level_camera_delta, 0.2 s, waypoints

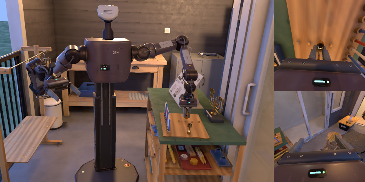R -313 401 1063, 73 34 -59, -62 -3 -78, 110. L 361 670 1465, 1 100 0, -100 1 3, 19. Base. Camera 725, 1 33 95, 100 -4 0

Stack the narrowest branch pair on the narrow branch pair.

R499500500 L517463508500499500481 B500500500
